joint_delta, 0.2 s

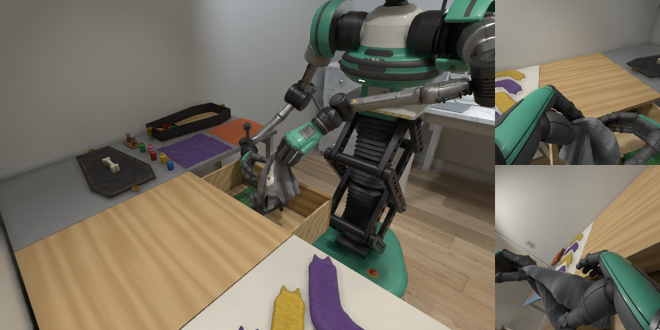R joints -1 25 -5 76 128 -56 -23, 443 -163 837, 0 100 0, 100 0 -1, 84, tips 15 -3 125, 21 96 125, 4 96 126, -13 96 122, -27 94 107. L joints 87 28 -111 113 16 -53 129, 456 -84 922, 11 -53 -84, -99 -1 -12, 3, tips 15 -36 126, 21 -53 126, 4 -53 126, -12 -47 122, -27 -48 110. Torso joints 303. Base. Camera 1037 405 1330, -58 -64 -50, -72 69 -5

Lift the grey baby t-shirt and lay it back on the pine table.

R504487498491505495495499t500501500i500499500m500500500r500500500l499503499 L500500500500500500500497t502473489i499516494m501509496r500500500l500500500
